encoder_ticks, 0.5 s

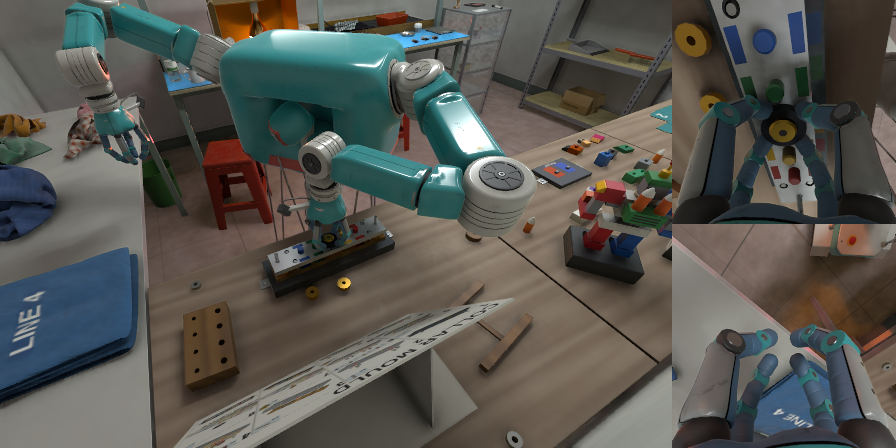R joints 130 104 -125 135 105 -78 0, 308 -378 184, 0 0 -100, 68 73 0, 20, tips 0 -17 123, 17 0 123, 0 17 123, -17 0 123. L joints 71 50 -70 137 -101 91 5, 295 153 72, 1 0 -100, -9 -100 0, 33, tips 0 22 123, 23 0 123, 0 -24 122, -24 0 122. Torso joints 382. Base. Camera 736 379 576, -66 -31 -68, -39 92 -3
3525,3231,627,3580,3241,1166,2043,20,0,-17,123,17,0,123,0,17,123,-17,0,123,2855,2616,1249,3604,896,3089,2102,33,0,22,123,23,0,123,0,-24,122,-24,0,122,382,0,0,2048

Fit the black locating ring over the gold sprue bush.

3525,3231,627,3580,3241,1166,2043,20,0,-17,123,17,0,123,0,17,123,-17,0,123,2854,2615,1248,3602,893,3088,2101,38,0,24,123,26,0,123,0,-27,123,-27,0,122,382,0,0,2048
